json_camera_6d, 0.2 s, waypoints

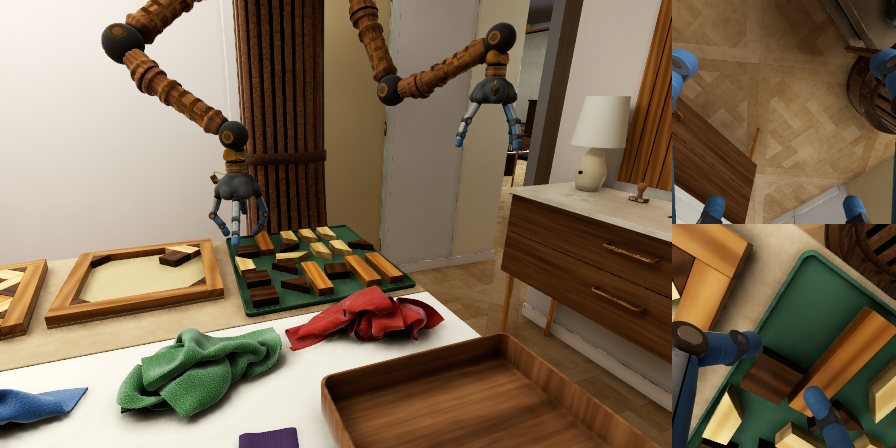R -290 19 1164, -1 95 32, 99 -4 14, 64, tips 0 -42 179, 146 0 158, 0 42 179, -145 0 159. L 463 -257 1172, -1 95 32, -90 13 -41, 195, tips 0 110 179, 110 0 179, 0 -110 179, -110 0 179. Base. Camera 466, 1 -95 -32
{"right": {"position": [-0.290, 0.019, 1.164], "rotation": [-0.140, -0.316, 0.938, 0.990, -0.037, 0.135], "gripper": 0.064, "thumb": [0.000, -0.042, 0.179], "index": [0.146, 0.000, 0.158], "middle": [0.000, 0.042, 0.179], "ring": [-0.145, 0.000, 0.159]}, "left": {"position": [0.463, -0.257, 1.172], "rotation": [0.430, 0.295, -0.853, -0.903, 0.132, -0.409], "gripper": 0.195, "thumb": [0.000, 0.110, 0.179], "index": [0.110, 0.000, 0.179], "middle": [0.000, -0.110, 0.179], "ring": [-0.110, 0.000, 0.179]}, "base": [0.000, 0.000, 0.000]}

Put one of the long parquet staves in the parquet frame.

{"right": {"position": [-0.251, 0.015, 1.186], "rotation": [-0.254, -0.311, 0.916, 0.967, -0.074, 0.243], "gripper": 0.064, "thumb": [0.000, -0.041, 0.179], "index": [0.145, 0.000, 0.158], "middle": [0.000, 0.042, 0.178], "ring": [-0.146, 0.000, 0.158]}, "left": {"position": [0.463, -0.257, 1.172], "rotation": [0.430, 0.295, -0.853, -0.903, 0.130, -0.410], "gripper": 0.195, "thumb": [0.000, 0.110, 0.179], "index": [0.110, 0.000, 0.179], "middle": [0.000, -0.110, 0.179], "ring": [-0.110, 0.000, 0.179]}, "base": [0.000, 0.000, 0.000]}
